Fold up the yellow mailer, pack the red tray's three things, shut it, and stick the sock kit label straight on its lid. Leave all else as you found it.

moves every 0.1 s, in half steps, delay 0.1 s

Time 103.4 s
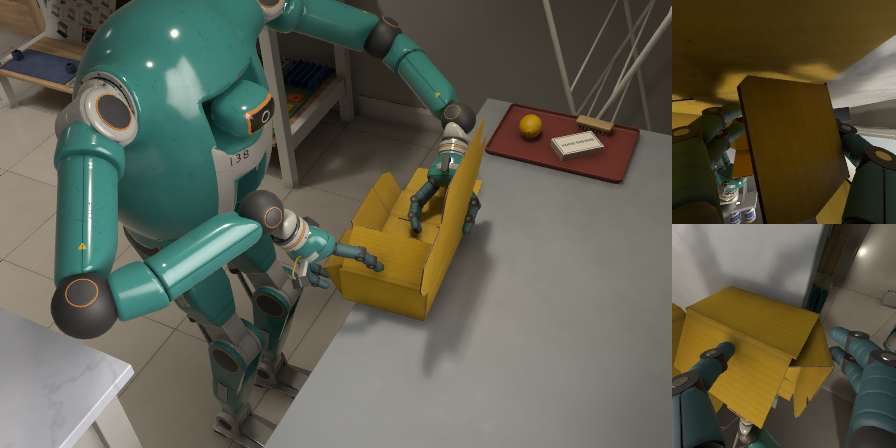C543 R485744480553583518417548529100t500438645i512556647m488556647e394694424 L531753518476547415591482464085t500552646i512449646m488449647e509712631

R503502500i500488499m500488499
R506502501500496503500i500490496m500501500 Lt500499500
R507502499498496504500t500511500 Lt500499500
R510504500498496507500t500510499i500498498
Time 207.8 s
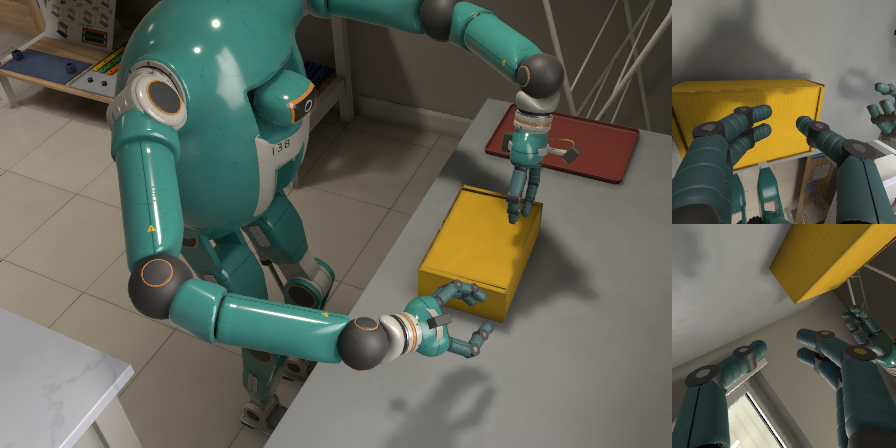C543 R537732438581535548480440577031t500474645i512522646m488522646e420694430 L559721489484593467458464417025t500522645i512479646m488479647e537672575

R485522393548554499500t500501500i500502501m500502500
R482524390550554501500t500496501m500505501
R480524394548554499500
R478524394549554496500t500497501
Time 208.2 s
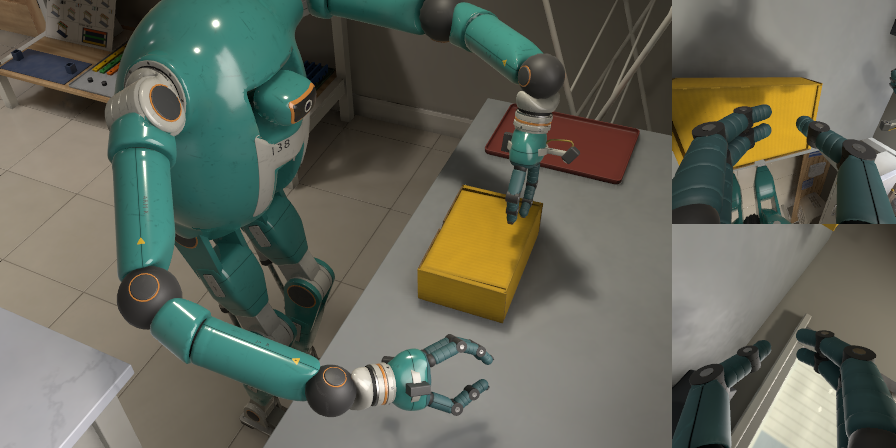C543 R533736413595522521508415552028t500476645i512522646m488522646e414701432 L559720489483593467458463417026t500522645i512479646m488479647e537673576

R476526398547552495500
R473524401546550496500i500501500
R473524411543548496500
R476520424536542494500
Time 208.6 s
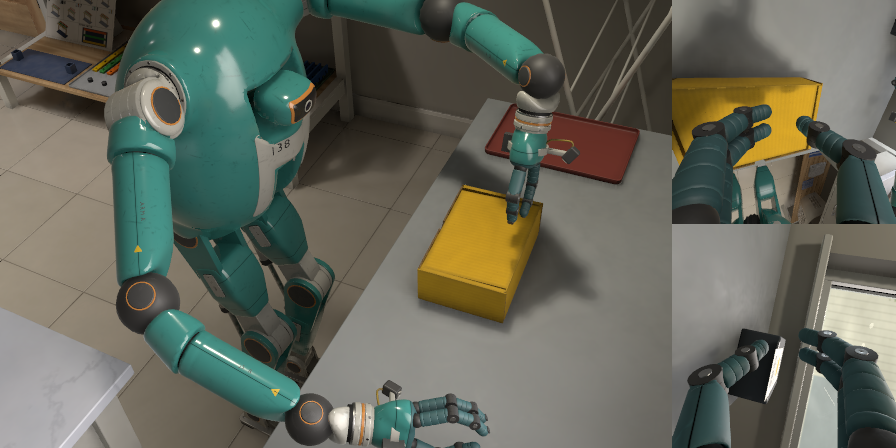C543 R527742390598517490519402512032t500475645i512524647m488523646e411707435 L559720489483593467458463417026t500522645i512479646m488479647e537673576

R484514456520524496500
R496504485507508499500
hold
R501500502
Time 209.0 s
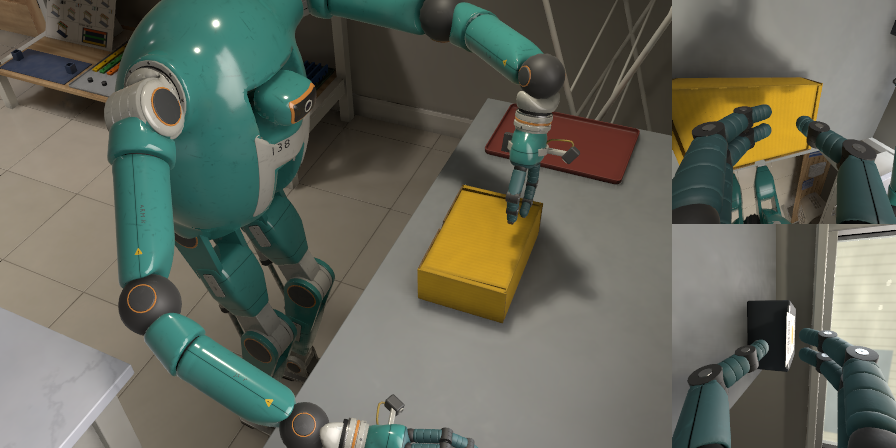C543 R525744382596517478517402496032t500475645i512524647m488523646e411709436 L559720489483593467458463417026t500522645i512479646m488479647e537673576

hold
hold
R512500490
R525502480
R531502477
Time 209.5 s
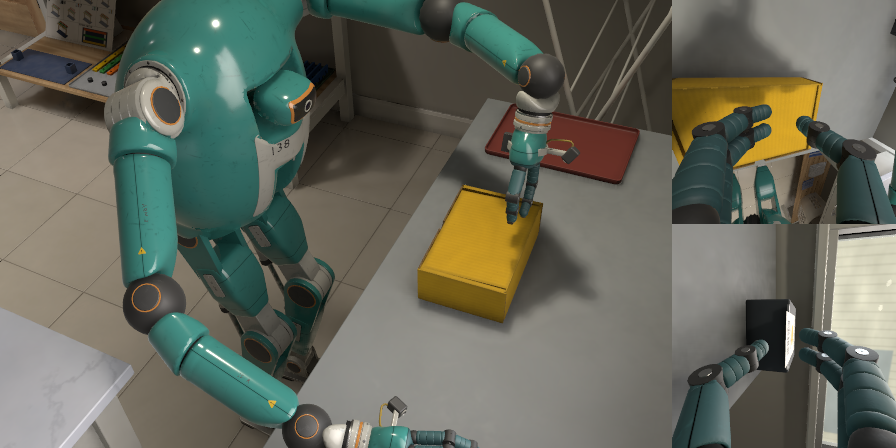C543 R526744380596517478517402496032t500475645i512524647m488523646e413709436 L559720489483593467458463417026t500522645i512479646m488479647e537673576

R532504479
R533500480
R531498485500502500500
R519498492
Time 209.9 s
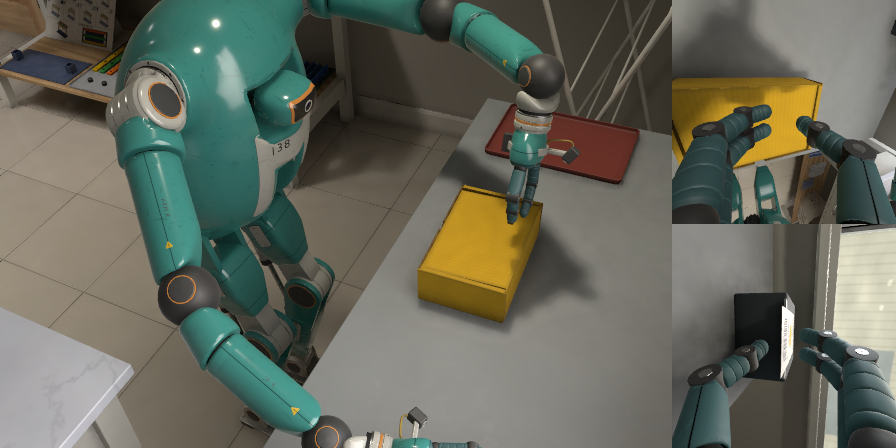C543 R534745376596517478517402496032t500475645i512524647m488524646e426708438 L559721489483593467458463417026t500522645i512479646m488479647e537673576

hold
hold
hold
hold
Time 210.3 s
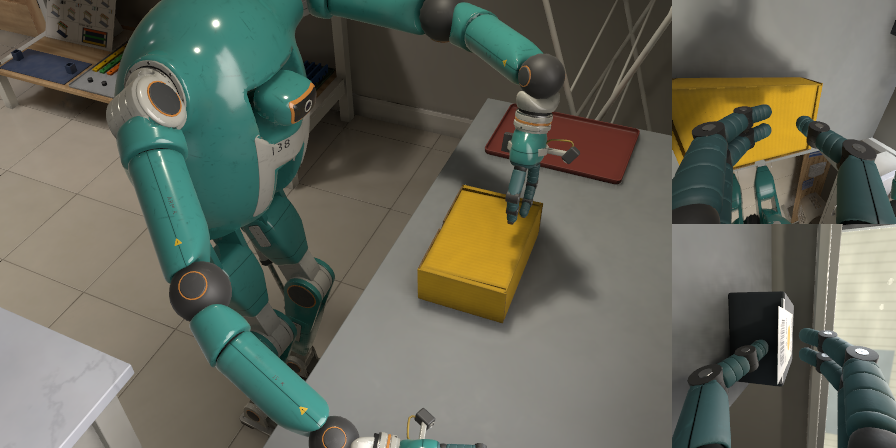C543 R535745376596517478517402496032t500475645i512524647m488524646e431707439 L559720489483593467458463417026t500522645i512479646m488479647e537673576

Rt500505500i500495500m500495500
hold
Rt500505500i500495500m500495500
Rt500505500i500495500m500495500
Rt500505500i500495500m500495500
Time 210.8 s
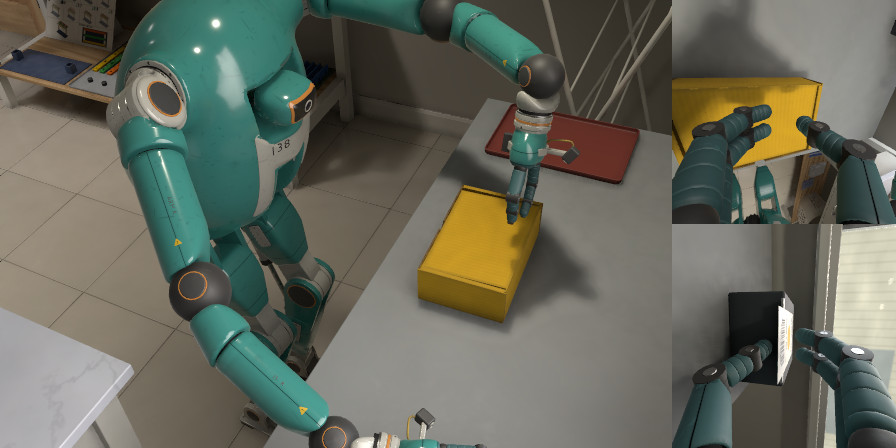C543 R535745376596518477517402496023t500479645i512520647m488519646e431707439 L559721489483593467458463417026t500522645i512479646m488479647e537673576

Rt500505500i500495500m500495500
Rt500505500i500495500m500495500
Rt500505500i500495500m500495500
Rt500505500i500495500m500495500
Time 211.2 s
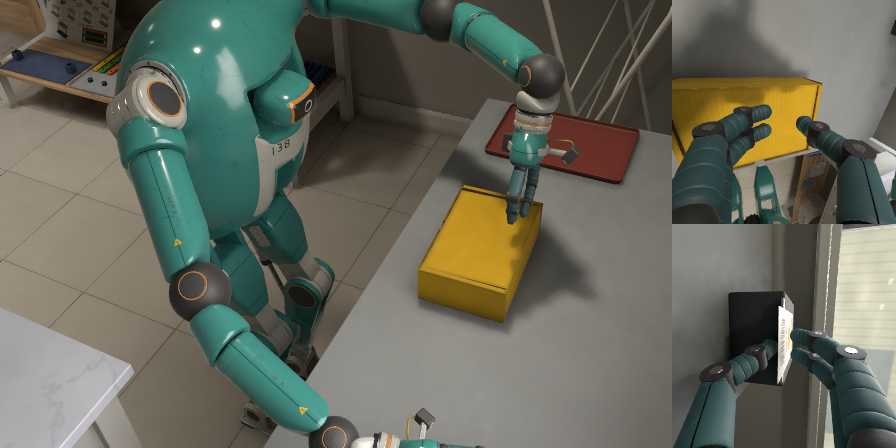C543 R535745376596518477517402496011t500485645i512514647m488514647e430707439 L559721489483593467458463417026t500522645i512479646m488479647e537673576

Rt500505500i500495500m500495500
Rt500505500i500495500m500495500
Rt500505500i500494500m500495500
Rt500503499i500497499m500498499
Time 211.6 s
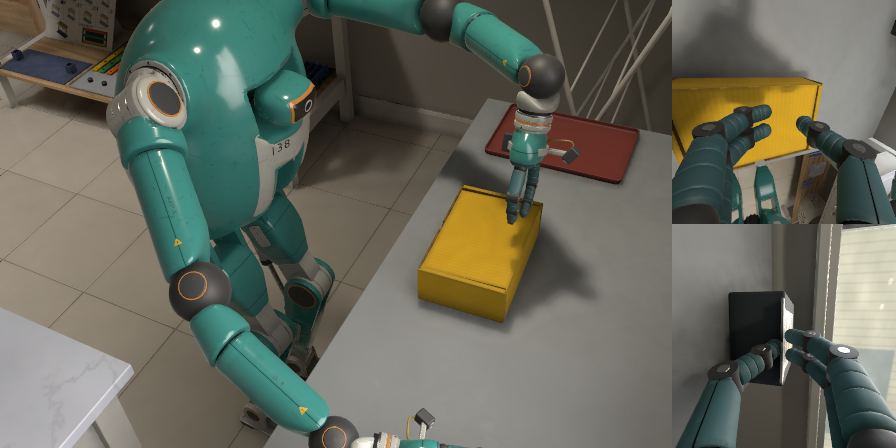C543 R535745376596518477517402496000t500491645i512508647m488508647e430707439 L559721489483593467458463417026t500522645i512479646m488479647e537673576

Rt500507496i500494496m500495497
Rt500512493i500490494m500491495
Ri500490495
R500502500
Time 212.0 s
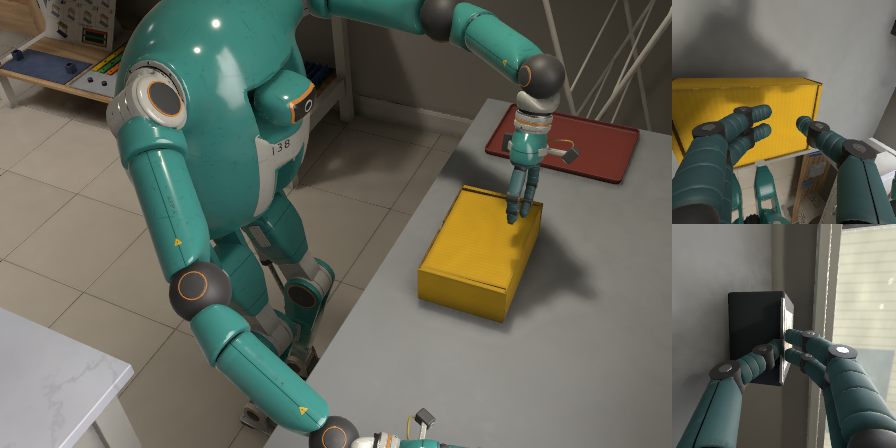C543 R535745375596517477517402496000t500492645i512508647m488507646e431707439 L559721489483593467458463417026t500522645i512479646m488479647e537673576

hold
hold
R498490501499500496500
R498480501498500491500
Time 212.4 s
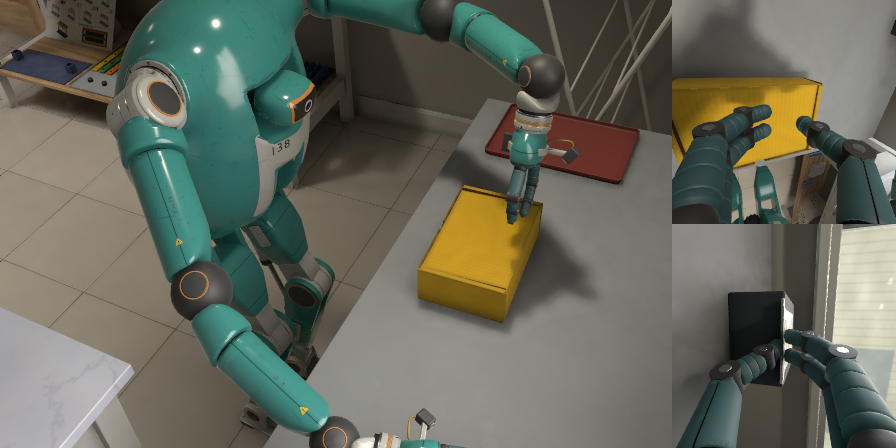C543 R535745375596517477517402496000t500493644i512507646m488506646e431707439 L559721489483593467458463417026t500522645i512479646m488479647e537673576

R497472503497498487500
R495460504494500484500
R494456505494500484500
R492452506496500485500
